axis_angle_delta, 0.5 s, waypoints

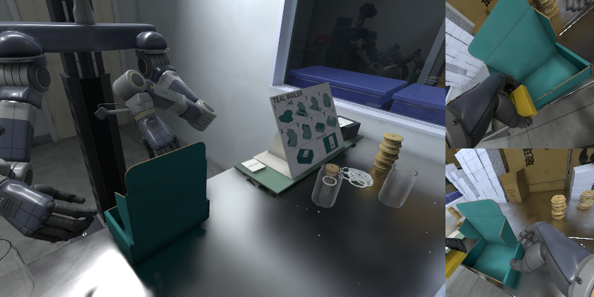R 552 -219 910, -6 79 -61, 100 7 -1, 42, tips 15 18 124, 21 75 125, 4 75 125, -13 76 121, -28 78 109. L 470 3 884, -1 11 -99, -100 -5 0, 69, tips 15 -4 125, 21 -88 125, 4 -88 125, -12 -89 122, -27 -84 109. Base. Camera 1018 -271 1275, -63 60 -49, 67 74 5

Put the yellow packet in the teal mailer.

right position: 0.0 0.0 0.0; thumb: 0.0 -0.1 0.0; index: 0.0 0.0 0.0; middle: 0.0 0.0 0.0; ring: 0.0 0.0 0.0; little: 0.0 0.0 0.0
left position: 5.3 -10.0 -1.6; rotation: -0.18 -0.25 -0.95 0.6; gripper: 5.4; thumb: -0.1 -0.9 0.0; index: 0.0 0.6 0.0; middle: 0.0 0.2 0.0; ring: 0.0 0.1 0.0; little: 0.0 0.0 0.0
base: 0.0 0.0 0.0
